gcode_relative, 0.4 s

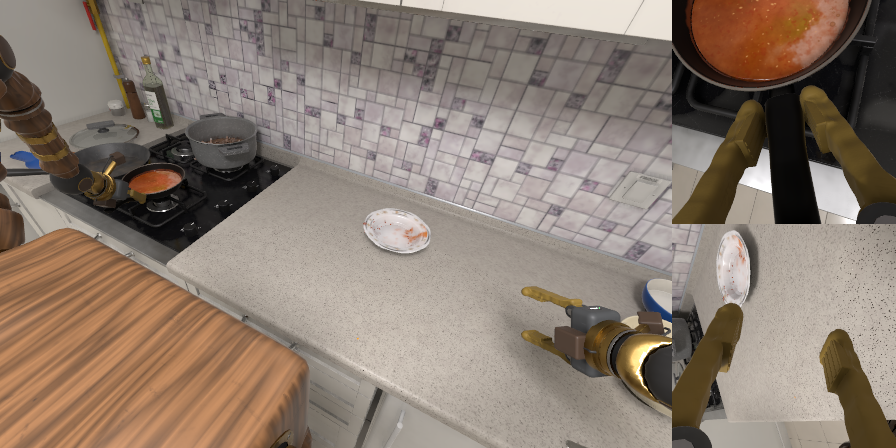R 472 -397 197, 65 45 -61, -50 -35 -79, 60. L 425 602 81, 63 29 -72, 42 -91 0, 26. Camera 36 -207 624, 70 31 -64, 46 -89 7

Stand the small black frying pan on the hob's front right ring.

T2 G91 G1 X-0.4 Y-5.5 Z-12.8 A0.1 B0.2 C0.0 S0.4
